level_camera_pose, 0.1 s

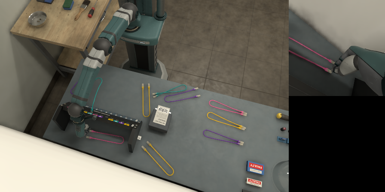R -402 1171 261, 11 96 26, -36 28 -89, 0, tips 15 40 124, 17 51 125, 6 44 68. Base. Camera 2090, -5 93 38, 100 5 0
R400793315511596526464528411000t500500500i500500500m500500500 B500500500

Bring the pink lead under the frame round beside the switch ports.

R400796317512595530465532412000t500503499i500496499
